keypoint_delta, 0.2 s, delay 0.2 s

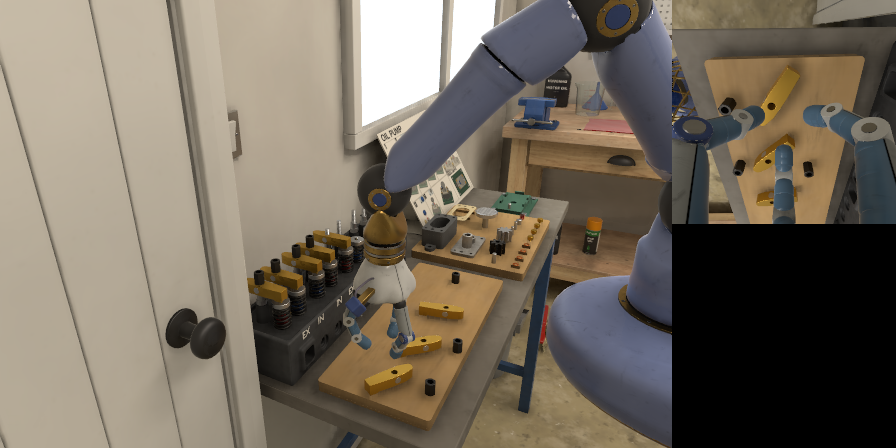R 59 493 667, 1 100 2, -49 -1 87, 40, tips 0 -28 146, 25 14 146, -24 14 147. Base. Camera 594, -1 40 92, 100 3 0

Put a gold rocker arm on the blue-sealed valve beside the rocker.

R502511497499500493498501503i500500500m501500499 B500500500
